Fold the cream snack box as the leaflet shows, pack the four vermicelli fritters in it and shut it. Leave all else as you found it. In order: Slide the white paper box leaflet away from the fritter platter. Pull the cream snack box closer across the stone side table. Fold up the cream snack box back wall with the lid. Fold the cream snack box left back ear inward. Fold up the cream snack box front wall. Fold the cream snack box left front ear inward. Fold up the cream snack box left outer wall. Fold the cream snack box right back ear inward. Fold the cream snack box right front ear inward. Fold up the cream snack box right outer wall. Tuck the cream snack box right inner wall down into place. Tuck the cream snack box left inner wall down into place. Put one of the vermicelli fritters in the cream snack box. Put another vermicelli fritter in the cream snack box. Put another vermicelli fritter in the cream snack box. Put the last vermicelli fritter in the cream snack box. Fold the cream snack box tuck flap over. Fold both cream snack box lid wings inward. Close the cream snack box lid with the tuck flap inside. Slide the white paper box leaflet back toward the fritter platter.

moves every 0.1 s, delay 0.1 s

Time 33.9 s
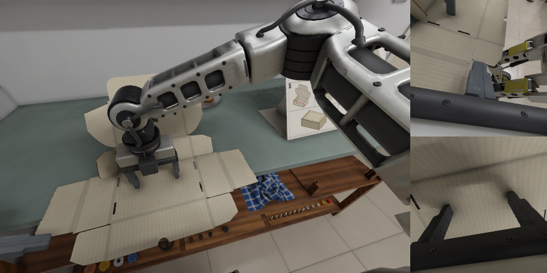C541 R471586310500600501596500529090e539508318 L432580272581550530535500406000e382536187

L507519482503499491500e505496491
L501507495501500497500
L500501500
hold
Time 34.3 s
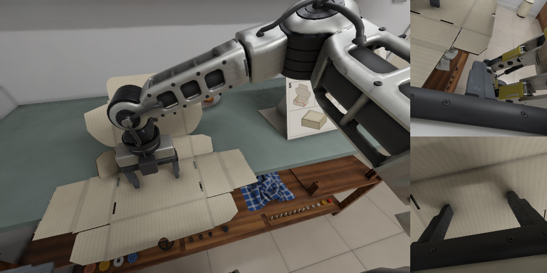C541 R471586310500600501596500529090e539508318 L434587265586540533535500406000e385535181

hold
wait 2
L499501502
hold
L500500501
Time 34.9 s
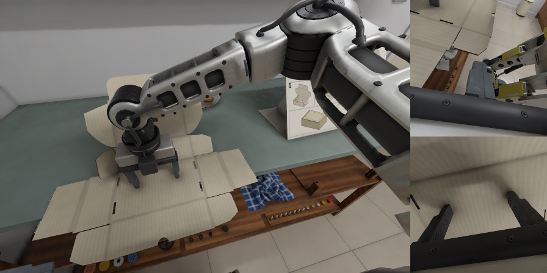C541 R471586310500600501596500529090e539508318 L434587265585541532535500406000e385535182

hold
hold
L511510501504500489500e492500513
L522518503507500480500e480496536
L531515508506499485500e476490549
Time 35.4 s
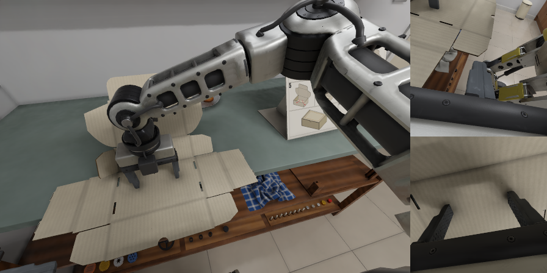C541 R471586310500600501596500529090e539508318 L437588265588534533535500406000e383535184

L538506512503499493500e481490551
L540499513501499497500
L535495512501500498500
L522484509
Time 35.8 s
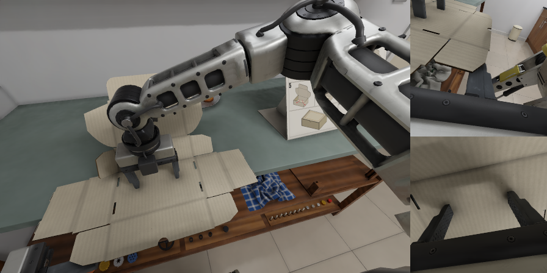C541 R471586310500600501596500529090e539508317 L452592270592518535536500407000e375532206

L507473505500501500500
L500468505499504503500e505498473
Re499503501 L499467506498507506500e503494484
R502511499 L500472508496510514500
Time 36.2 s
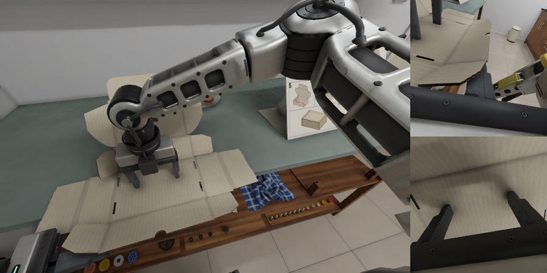C541 R471586310500600501595500530090e539508318 L457583273592520533533500406000e375532204

L502481510495513521500
L502486517495512526500e493497532
Re500506501 L503489524495509529500e493497548
L502493527496504523500
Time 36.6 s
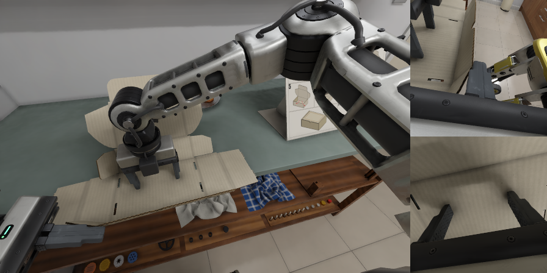C541 R471586310500600501595500530090e539508318 L457574277587547515517500401000e374529209

L502497525498499513500
L501501511500497503500
L501506493502499495500
L497513482502500487500
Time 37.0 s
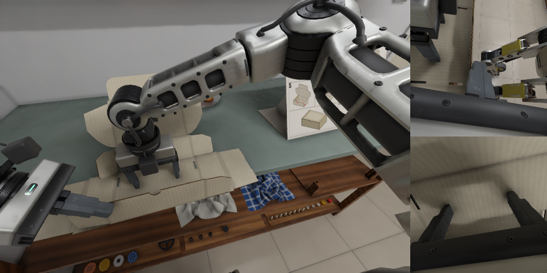C541 R471586310500600501595500530090e539508317 L458571284575566511515500401000e373528222

L492520479502498480500
L483530481503493478500
L474536488505489479500
L465534499511487487500
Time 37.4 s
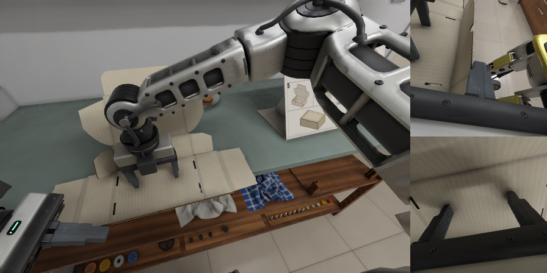C540 R471585310500600502596499529089e537507318 L458576275589542515516500401000e373530209

L464526508519488499500
R499501502500500500500 L506496499497502500500
L518489496
hold
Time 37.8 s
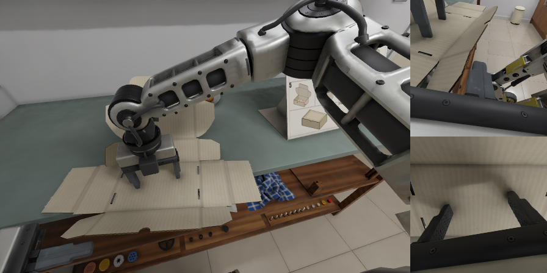C541 R472586310500600501596500529090e539507318 L452583273592530527525508404000e376529202

hold
R500501500500500500500
hold
R500505499499500500500 L497504502500499500500
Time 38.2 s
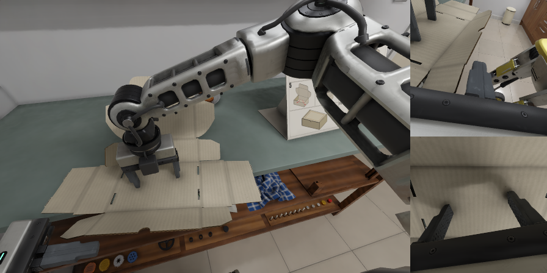C541 R471586310500600502596500529090e539507317 L453582272592531523523503403000e375529203

R501508497498500500500 L493507503501497499500
R501509497 L487509502509495501500
L481509501519495506500
L478507503530496515500
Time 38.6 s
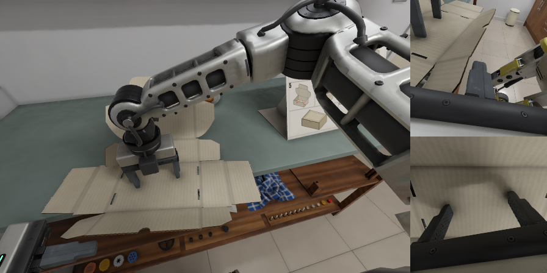C541 R471586310500600501596500529090e539508317 L450584273591530529527509404000e376529202

L478505507535497523500e510496471
L485502506525498518500
hold
hold
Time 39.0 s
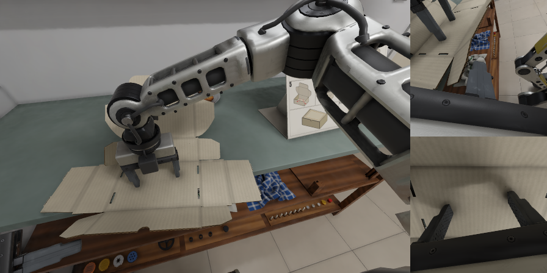C541 R471585311500600501596500529090e539507317 L442585275581535547524554419000e379526192

hold
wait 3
L500501499
hold
L500500500
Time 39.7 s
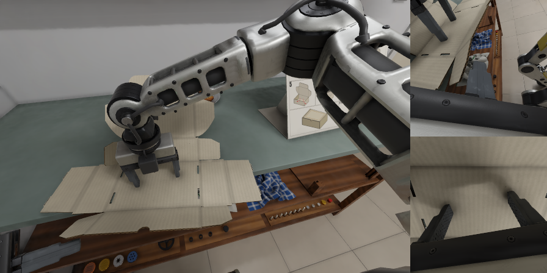C541 R471585310500600501596500529090e540507317 L442586274581535547523555420000e379526191

hold
L498500500
L479498497
L457493495
L454480501
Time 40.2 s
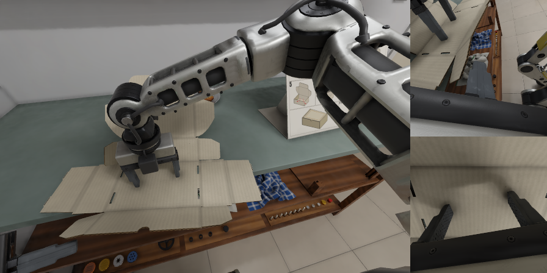C541 R471585310500600501596500529090e539507317 L438585274581535547523555419000e380525189

L463468513
L475475527496501504500
L485490538491501508500
L493500546483501512500
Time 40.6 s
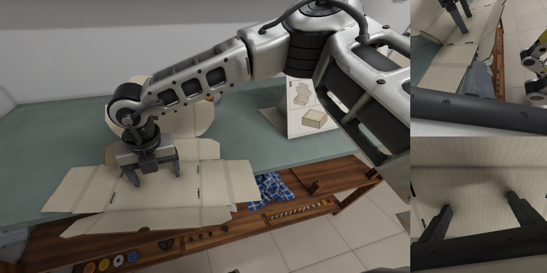C541 R471585311500600501596500529090e539507317 L422575279580539546521553418000e381524188

L498503550476501517500
L500504552474500520500e484512575
L501505554473500521500e493505587
R501508497 L501506553475500520500e505500591
